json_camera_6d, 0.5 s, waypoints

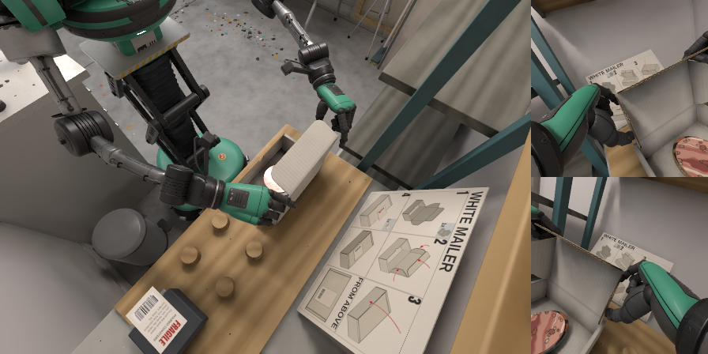R 26 58 557, 55 24 80, 81 10 -58, 41, tips 17 8 125, 15 85 126, 6 44 74, -10 40 66, -21 39 60. L 171 -100 640, 0 88 47, -57 -39 73, 41, tips 18 -8 124, 15 -85 126, 6 -44 75, -10 -40 67, -21 -39 60. Base. Camera 715, 4 -43 -90
{"right": {"position": [0.026, 0.058, 0.557], "rotation": [0.221, -0.965, 0.140, 0.809, 0.101, -0.580], "gripper": 0.041, "thumb": [0.017, 0.008, 0.125], "index": [0.015, 0.085, 0.126], "middle": [0.006, 0.044, 0.074], "ring": [-0.010, 0.040, 0.066], "little": [-0.021, 0.039, 0.060]}, "left": {"position": [0.171, -0.100, 0.640], "rotation": [-0.825, 0.265, -0.500, -0.566, -0.385, 0.729], "gripper": 0.041, "thumb": [0.018, -0.008, 0.124], "index": [0.015, -0.085, 0.126], "middle": [0.006, -0.044, 0.075], "ring": [-0.010, -0.040, 0.067], "little": [-0.021, -0.039, 0.060]}, "base": [0.000, 0.000, 0.000]}

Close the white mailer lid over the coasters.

{"right": {"position": [0.029, 0.049, 0.562], "rotation": [0.019, -0.995, -0.100, 0.814, 0.073, -0.576], "gripper": 0.041, "thumb": [0.017, 0.008, 0.124], "index": [0.015, 0.085, 0.126], "middle": [0.006, 0.044, 0.073], "ring": [-0.010, 0.040, 0.066], "little": [-0.021, 0.039, 0.060]}, "left": {"position": [0.164, -0.095, 0.637], "rotation": [-0.796, -0.024, -0.605, -0.553, -0.379, 0.742], "gripper": 0.040, "thumb": [0.018, -0.010, 0.125], "index": [0.015, -0.085, 0.126], "middle": [0.006, -0.044, 0.074], "ring": [-0.010, -0.040, 0.066], "little": [-0.021, -0.039, 0.060]}, "base": [0.000, 0.000, 0.000]}
